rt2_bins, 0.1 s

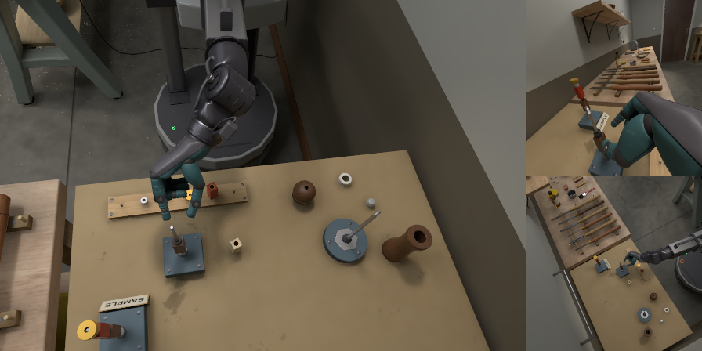R 819 -197 1040, 75 -4 -66, -6 -100 0, 11, tips 15 26 122, 15 69 123, 6 36 86, -9 32 78, -18 32 69. Base. Camera 1040 -157 1616, -41 20 -89, 22 97 11

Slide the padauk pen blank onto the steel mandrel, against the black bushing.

0 116 135 120 128 128 131 219 128 128 128 128 128 128 128 128 128 128 128 128 128 128 128 128 128 128
